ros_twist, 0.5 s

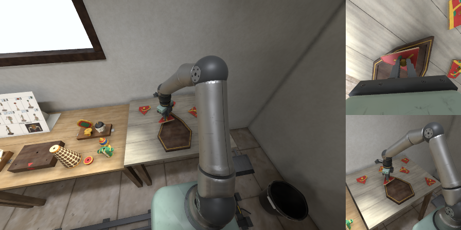R 562 91 95, 0 0 -100, 66 -75 0, 16. Camera 10 137 733, 65 -11 -75, -17 -99 0

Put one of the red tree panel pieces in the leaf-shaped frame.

twist: {linear: {x: 0.026, y: -0.072, z: -0.076}, angular: {x: 0.01, y: 0.00, z: 0.12}}
gripper: {position: 0.000}
